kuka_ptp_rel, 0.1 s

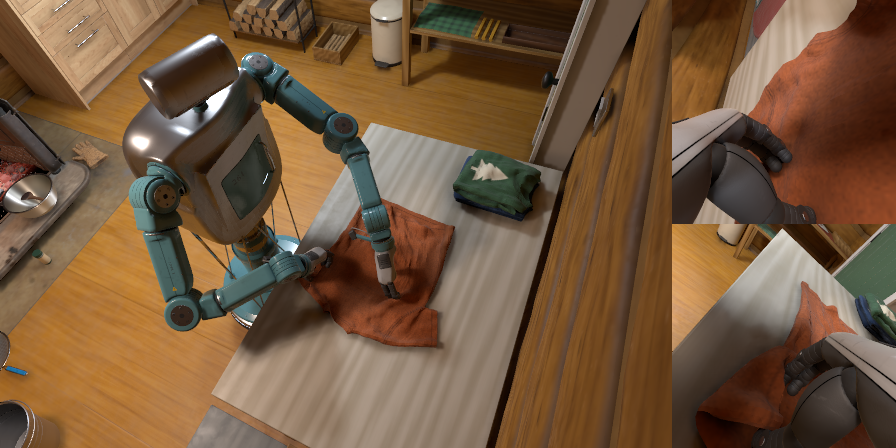R joints 32 39 -45 113 61 -68 -28, 390 -110 17, 0 -1 -100, 24 97 -1, 51, tips 15 14 124, 21 80 126, 4 80 125. L joints 76 -2 -91 46 68 -35 -12, 616 -61 16, 22 10 -97, -48 88 -1, 50, tips 15 -14 124, 21 -79 125, 4 -79 125. Torso joints 303. Base. Camera 846 -587 1223, -33 45 -83, 89 45 -11

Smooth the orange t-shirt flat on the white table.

R: PTP_REL {A1 -0.94, A2 0.45, A3 -0.15, A4 1.72, A5 -0.94, A6 0.06, A7 1.13}
R: GRIP(50.2)
L: PTP_REL {A1 0.02, A2 0.05, A3 -0.03, A4 0.11, A5 -0.08, A6 -0.01, A7 0.12}
L: GRIP(50.9)
